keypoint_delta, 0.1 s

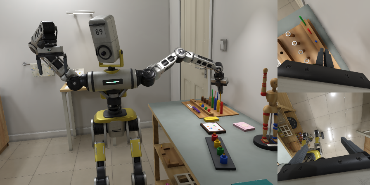R -432 162 1155, 0 100 0, -99 0 -13, 110. L 584 450 1679, 22 93 30, 80 0 -60, 4. Base. Camera 559, -1 24 97, 100 5 0

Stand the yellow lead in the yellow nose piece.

R500500500 L499470499497500503504500498 B500500500
